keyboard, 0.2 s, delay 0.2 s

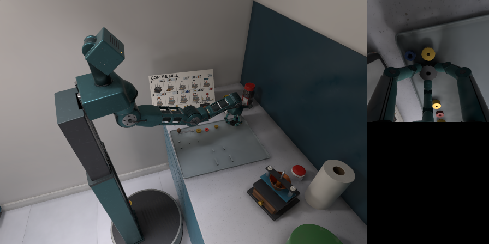R 281 971 1026, 0 100 0, -44 0 -90, 34, tips 0 -24 152, 22 13 152, -22 13 152. Base. Camera 991, -3 68 73, 100 4 0

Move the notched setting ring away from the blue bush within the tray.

> a1 r10 s1 x15
